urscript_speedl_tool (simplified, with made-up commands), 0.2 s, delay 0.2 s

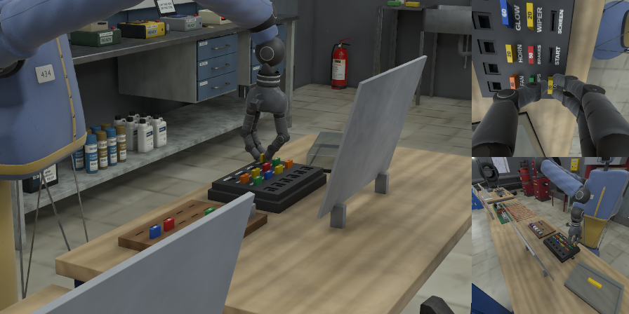R 78 547 1980, -4 100 3, -86 -5 50, 5, tips 0 -14 176, 15 13 178, -15 13 178. Base. Camera 624, 0 27 96, 100 -1 0

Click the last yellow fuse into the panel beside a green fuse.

speedl(in_tool([0.004, -0.002, 0.028, 0.00, 0.00, 0.00]), a=5)
rq_move(255)
set_thumb([0.000, 0.056, -0.035])
set_index([0.000, -0.048, -0.026])
set_middle([0.000, -0.046, -0.025])
set_base([0.000, 0.000, 0.00])
